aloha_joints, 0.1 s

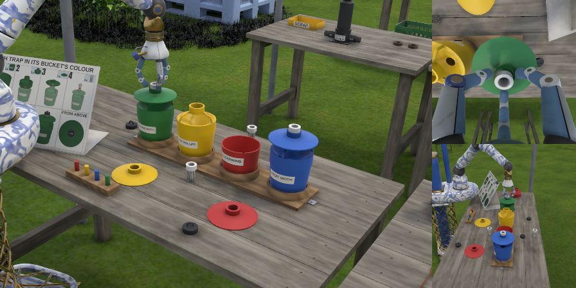R joints 35 36 -8 86 5 58 -88, 455 -340 225, 0 -1 -100, 71 70 -1, 47, tips 0 -31 146, 27 16 146, -27 16 146. Torso joints 581. Base. Camera -1126 -1125 875, 85 30 -44, 35 -93 4
[0.606, 0.623, -0.144, 1.500, 0.085, 1.021, -1.543, 0.33, 0.000, -0.031, 0.146, 0.027, 0.016, 0.146, -0.027, 0.016, 0.146, 0.581, 0.000, 0.000, 0.000]

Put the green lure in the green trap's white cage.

[0.606, 0.605, -0.145, 1.492, 0.082, 1.046, -1.542, 0.33, 0.000, -0.031, 0.146, 0.027, 0.016, 0.146, -0.028, 0.016, 0.146, 0.581, 0.000, 0.000, 0.000]
